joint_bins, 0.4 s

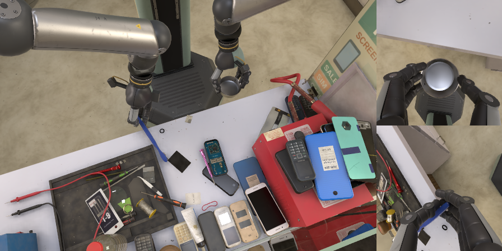R joints 93 26 -127 124 -83 -33 46, 429 -240 30, 32 -34 -89, -77 46 -45, 0, tips 0 -6 143, 23 1 145, 0 7 147, -23 1 145. L joints 88 15 -125 125 -70 -41 -64, 385 98 -4, 35 3 -94, 10 -100 1, 71, tips 0 46 145, 23 -34 146, 0 -42 147, -23 -37 147. Torso joints 704. Camera 784 -180 772, -36 11 -93, 32 95 -1

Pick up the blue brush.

134 56 90 117 126 149 224 0 128 128 128 128 128 128 128 128 128 128 128 128 131 128 129 131 126 130 131 113 128 128 128 128 128 128 128 128 128 128 128 128 123
